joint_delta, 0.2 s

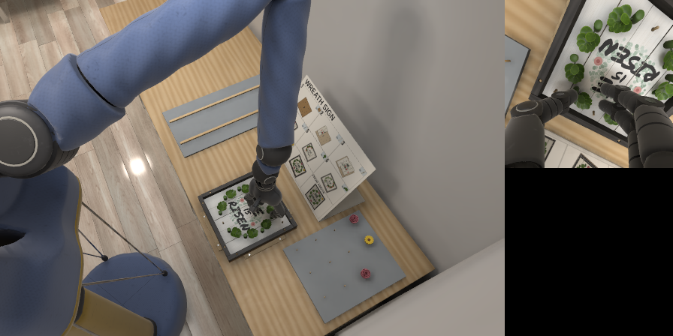R joints 132 58 125 126 16 -15 55, 142 -688 58, -1 -1 -100, 65 76 -2, 35, tips 0 -30 177, 15 28 178, -15 28 178. Torso joints 849. Base. Camera -342 -615 1187, 50 -3 -87, -9 -100 -2

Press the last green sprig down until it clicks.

R509494446488551533452505t500496501i500502500m500502500 B500500500
